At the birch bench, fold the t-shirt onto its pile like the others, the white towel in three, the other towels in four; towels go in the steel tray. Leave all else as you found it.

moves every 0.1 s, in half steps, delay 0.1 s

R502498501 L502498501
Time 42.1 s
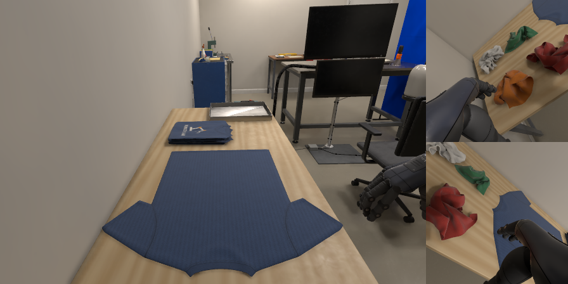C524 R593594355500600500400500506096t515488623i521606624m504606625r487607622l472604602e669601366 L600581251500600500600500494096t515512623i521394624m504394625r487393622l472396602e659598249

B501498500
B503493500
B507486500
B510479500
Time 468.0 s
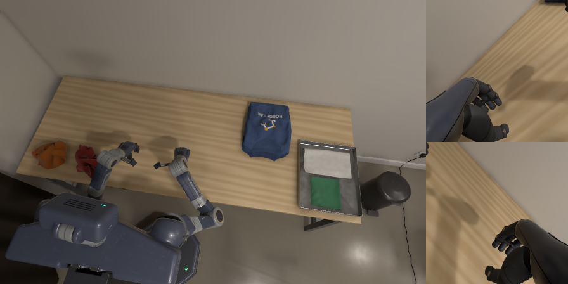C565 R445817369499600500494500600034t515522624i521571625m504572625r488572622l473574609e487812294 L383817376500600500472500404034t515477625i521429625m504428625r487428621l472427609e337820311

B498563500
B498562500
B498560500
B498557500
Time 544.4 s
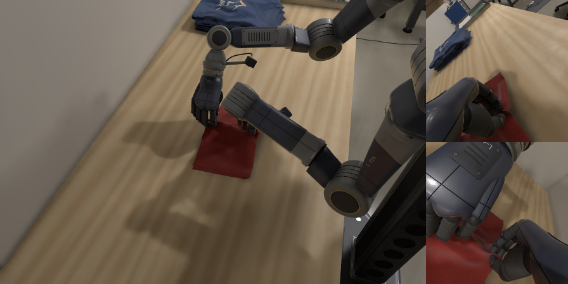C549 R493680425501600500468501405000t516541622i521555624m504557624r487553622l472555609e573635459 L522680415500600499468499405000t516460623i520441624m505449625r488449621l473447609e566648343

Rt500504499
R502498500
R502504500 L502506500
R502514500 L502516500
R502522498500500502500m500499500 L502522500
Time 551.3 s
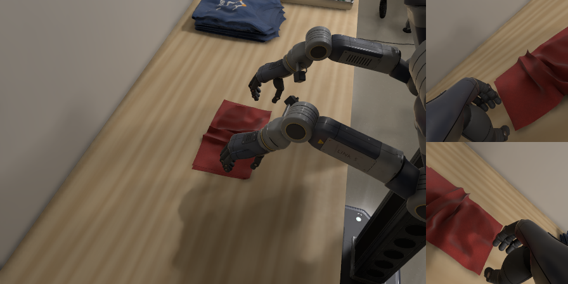C549 R534679445498600501405497531039t515519625i521574625m504574626r487575621l472576609e637644428 L513680385497600501595503470040t515481624i521426625m504426625r488425621l472423609e605645336

R503534488500504502500 L509534511500496502500
R503530492 L505530507
R502528496 L502528502
R502524498 L502526500
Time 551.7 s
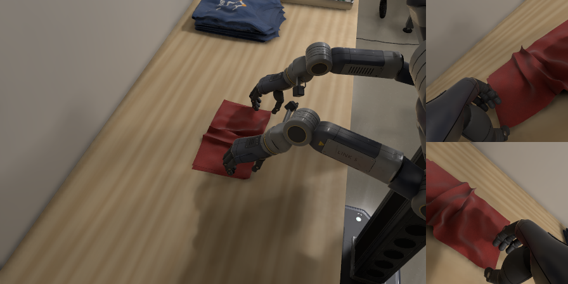C549 R534687442497600501406496534039t515519625i521574625m504574626r487575621l472576609e639643427 L514687387496600501596504473040t515481624i521426625m504426625r488425621l472423609e606644336

R502514500 L502514498
hold
R502500500
hold
hold
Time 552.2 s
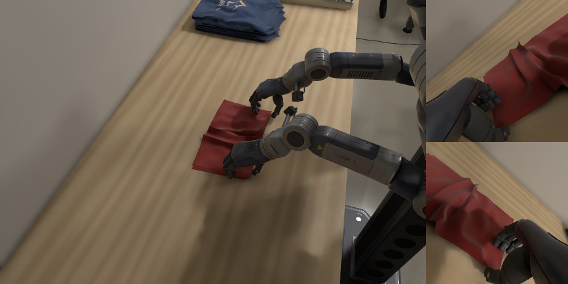C549 R534690442496600501406496534039t515519625i521574625m504574626r487575621l472576609e639643427 L514690387496600501596504473040t515481624i521426625m504426625r488425621l472423609e607644336

hold
L500500500
hold
L500498500
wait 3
L502500498
R500502500 L502504498
R500504500 L502506500
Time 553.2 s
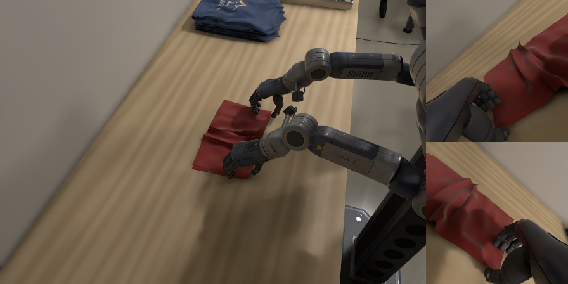C549 R534690442496600501406496534039t515519625i521574625m504574626r487575621l472576609e639643427 L514690387496600501596504473040t515481624i521426625m504426625r488425621l472423609e607644336

L500506500
R502502498 L500504500
R502502498 L502504498
R502502500 L502506498
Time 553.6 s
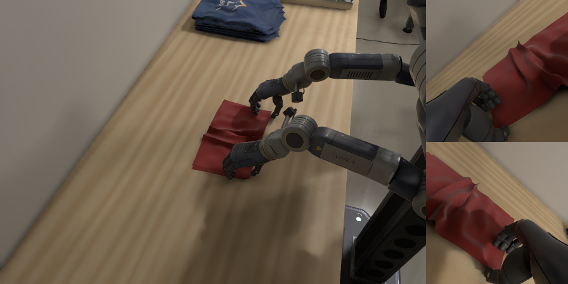C549 R534690442496600501406496534039t515519625i521574625m504574626r487575621l472576609e639643427 L514691387496600501596504473040t515481624i521426625m504426625r488425621l472423609e607644336

R502502500 Lt500500501
hold
hold
R500502500t500501500m500499499r500499500l500499500 Lt500499500i500501500m499500500l500501500
Rt500506500i500495500m500494500r500495500l500495500 L500506500t500495500i500505500m500505500r500505500l500505500
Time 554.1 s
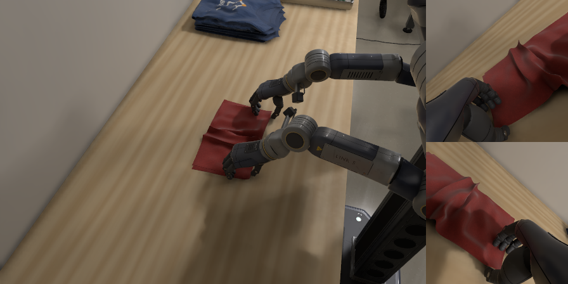C549 R534691442496600501406496534039t515520625i521574625m504574625r487574622l472576609e639643427 L514691387496600501596504473040t515480625i521426625m504426625r488425621l472424609e606644336

R498502500m500495500 L498506500
R496502502m500495500r500495500l500495500 L496504500i500505500m500505500l500505500
R494502503t500505500i500495500m500495500r500495500l500495500 L494504501t500494500i500505500m500505500r500505500l500505500
R494504503t500505500m500495500r500495500l500495500 L494506501t500493500i500505500m500505500l500505500
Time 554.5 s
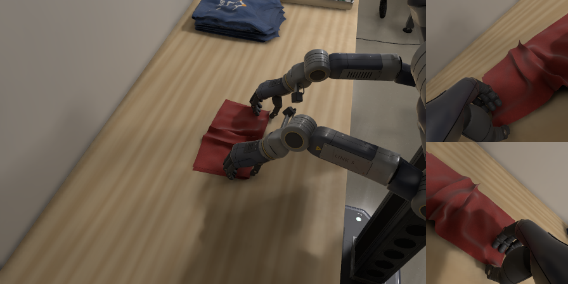C549 R534691443496600501406496534029t515524625i521568625m504568625r487568622l472570609e638644427 L513691387496600501596504473032t515479625i521432625m504432625r488431621l472430609e605645336

R494504501t500505500i500495500m500495500r500495500l501495500 L494506501i500505500m500505500r500505500l501505500
R496504502t500507500i500495500m500495500r500495500l501495500 Lt500491499i500505500m500505500r500505500l501506500
R494504501t500507499i500495500m500495500r500495500l500495500 L494506501t500490499i500505500m500505500l500505500
R494506501t500507499i500495500m500495500r500495500l500495500 Li500505500m500505500r500505500l500505500
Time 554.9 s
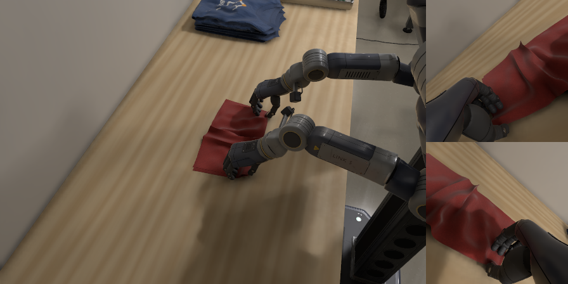C549 R533690443496600501406496534019t515529625i521563625m504562626r487562622l473564609e637644428 L512691387496600501596504473022t515474625i521438626m504438625r488437621l473437609e604645336

R496504502t500507499i500495500m500494500r500495500l500495500 L496504502t500493500i500506500m500505500r500505500l500505500
Ri500495500m500495500r500495500l500495500 L498504500t500494500i500505500m500505500r500505500l500505500
Rt500505500i500495500m500495500r500495500l500495500 Lt500494500i500506500m500505500r500505500l500505500
R502506500t500505500i500494500m500495500r500495500l500495500 L502506498t500492499i500506500m500505500r500505500l500505500
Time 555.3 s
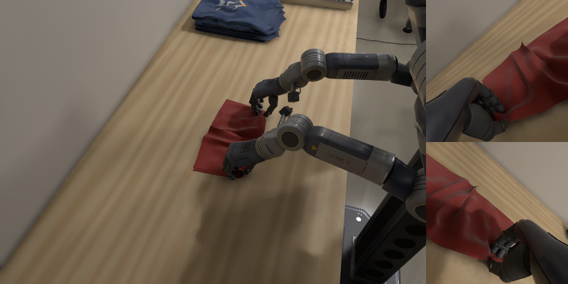C549 R532691443496600502406496534007t515534624i521557626m504556625r487556622l472557609e637644428 L511691387496600501596504473010t515469625i521444626m504444626r488443622l472443609e604645336

Rt500505500i500494500m500495500r500495500l500495500 Lt500492499i500506499m500505500r500505500l500506500
Rt500506500i500494500m500495500r500495500l500495500 Lt500493500i500507499m500505500r500505500l500506500
Rt500507500i500493499m500494500r500495500l500495500 Lt500493500i500506499m500506500r500505500l500505500
R504506498t499508499i500494498m500499499r500496500 Lt500495499i500504499m500501499r500506500
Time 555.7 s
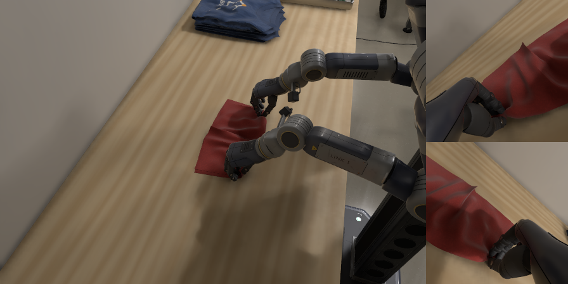C549 R532690443496600502406495533000t516537626i521551626m504552626r487550622l472551609e636644428 L511690387495600501596505473001t515464626i522449626m504448626r488449622l472450610e604645336

Rt500507498m500498499 Lt501490497i499505498m500504498
Rt500512496i499494498m501497498 Lt501485495i499507497m500505498
R502506498t501515495i499491497m501495498 Lt502483494i499508497
Rt501516495 Lt502483495
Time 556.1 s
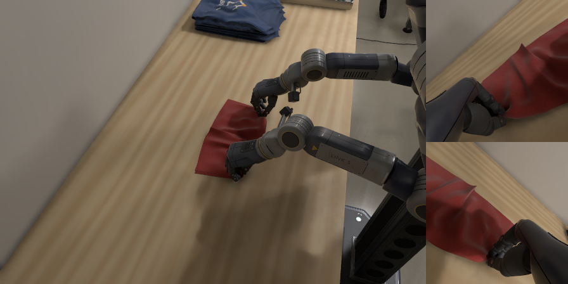C549 R532690443496600502406496534000t515538626i521550626m504552626r487547622l472549609e637644428 L511690387495600501596505473000t514464626i521451625m503450626r488453622l472451609e604645336

Rm500495498 L502508500m501504498
hold
hold
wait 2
R502498500500502500500 L500498498500504500500
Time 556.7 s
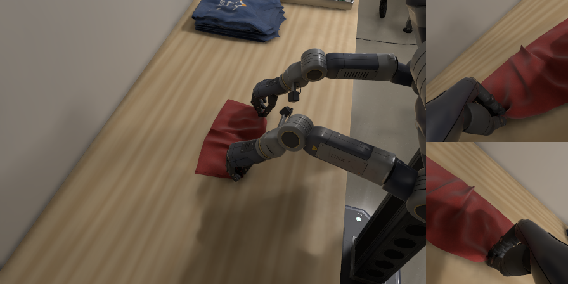C549 R532690443496600502406496534000t516538626i522550626m504552626r487547622l472549609e637644428 L511690387496600501596505473000t514464626i521451625m504450625r488453622l472451609e604645336

R502488502 L500490496500506500500
R500480504500502500500 L498480496502506500500
R497474506 L498474498502506500500
R497470506 L496468498500504502500
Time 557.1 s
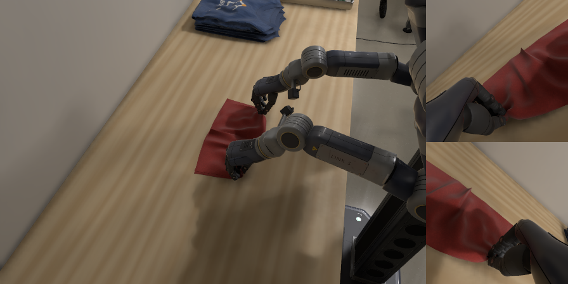C549 R532687444496600502406496535000t515538626i522550626m504550625r487547622l472549609e636645429 L511687387496600502595505468000t514463626i522451625m504450625r488453622l472451609e604645336

R495464506502500502500 L494464497500502502500
R493460507502498502500 L492462497502502502500
R493460507500498502500 L490460497
R491458507500498502500 L490456497500500502500
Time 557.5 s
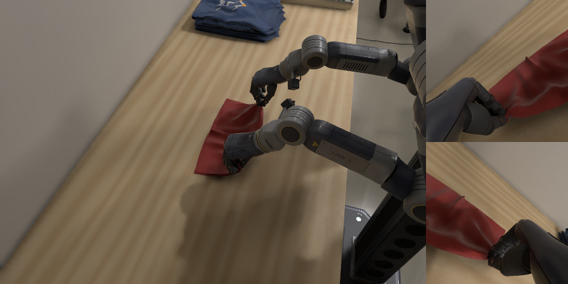C549 R530679446495600502406494534000t515538626i522550626m504550625r487547622l472549609e634646431 L509679386494600502594506467000t514463626i522451625m504450625r488453622l472451609e602646336

R489454509502498502500 L488454497500500502500
R485450508502498502500 L486450498502500502500
R483448508500498502500 L484448500502498502500
R481446508500498504500 L482446500500498504500
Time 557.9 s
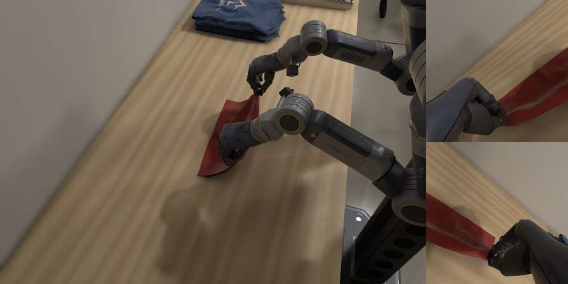C549 R526668447493600503406493533000t515538626i522550626m504550625r487547622l472549609e627648435 L505668386492600503594508468000t514463626i522451625m504450625r488453622l472451609e596648337

R481446510502498504500 L480446500500498504500
R479444510502498504500 L480444502502498504500
R475446511 L477446503
R471446511502498502500 L473446505502500502500
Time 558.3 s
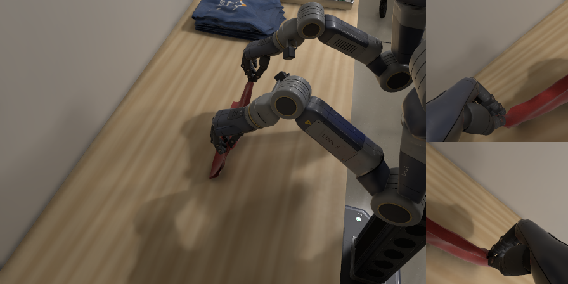C549 R521656450490599503406490531000t515538626i522550626m504550625r487547622l472549609e617649442 L500656386490599503594511469000t514463626i522451625m504450625r488453622l472451609e585649339

R469446511502498504500 L469448507502500502500
R469448511 L469448507502500504500
R472452513502500502500 L471450507
R483468508502500502500 L483468504500498502500
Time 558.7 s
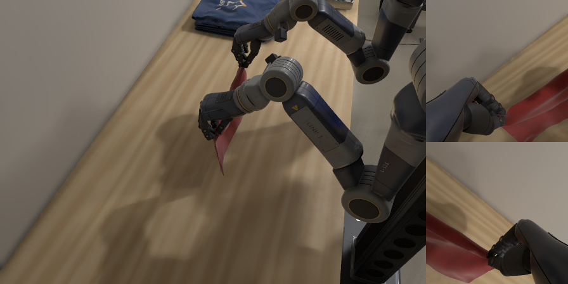C549 R514645452488599504406487530000t515538626i522550626m504550625r487547622l472549609e603648450 L493645388488599504594513469000t514463626i522451625m504450625r488453622l472451609e570649341

R496488502500500502500
hold
hold
hold
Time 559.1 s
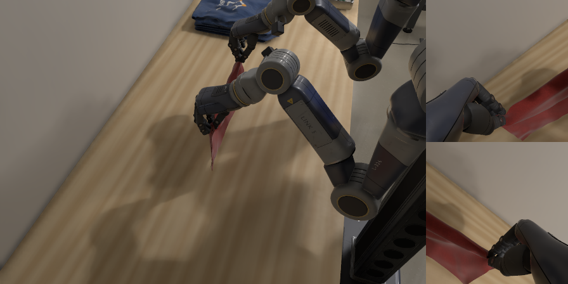C549 R513643452487599504406487530000t515538626i522550626m504550625r487547622l472549609e602648451 L493644388487599504594514470000t514463626i522451625m504450625r488453622l472451609e569649342

hold
hold
hold
L502498498
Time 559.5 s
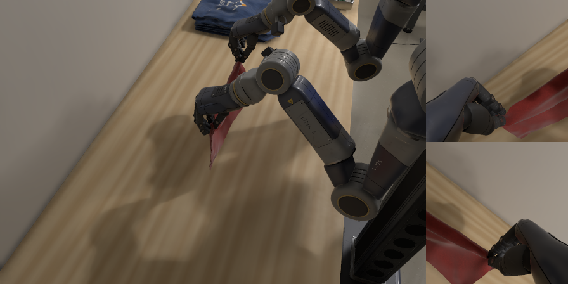C549 R513644453487599504406487530000t515538626i522550626m504550625r487547622l472549609e602648451 L492644388487599504594513470000t514463626i522451625m504450625r488453622l472451609e569649342

hold
hold
hold
hold
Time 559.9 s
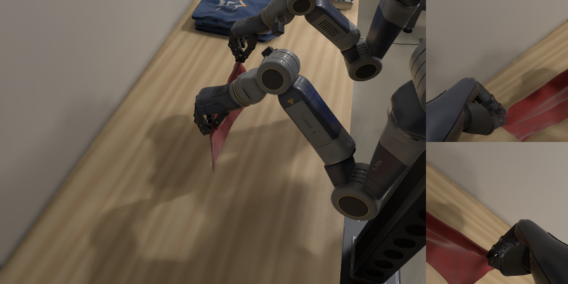C549 R513644453487599504406487530000t515538626i522550626m504550625r487547622l472549609e602648451 L492644388487599504594514470000t514463626i522451625m504450625r488453622l472451609e569649342

hold
hold
hold
hold
